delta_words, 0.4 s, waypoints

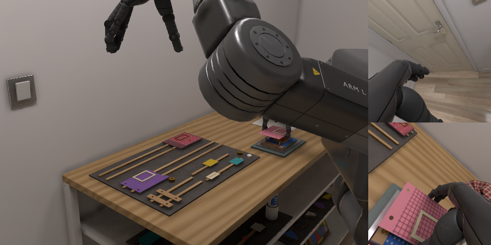R 381 582 1467, -3 100 2, -76 -4 65, 91, tips 14 -7 124, 24 100 125, 5 100 125, -10 42 58, -21 41 53. L -69 115 715, 0 100 0, 100 0 -9, 96, tips 15 12 123, 21 -106 124, 4 -106 125, -13 -107 122, -28 -104 102. Base. Camera 646, 0 35 94, 100 0 0

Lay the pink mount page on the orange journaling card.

R right 24 down 4 away 6 tipaway 0 close 15t500508501i500495501m500496500r500499500l501499501 L right 0 B500500500
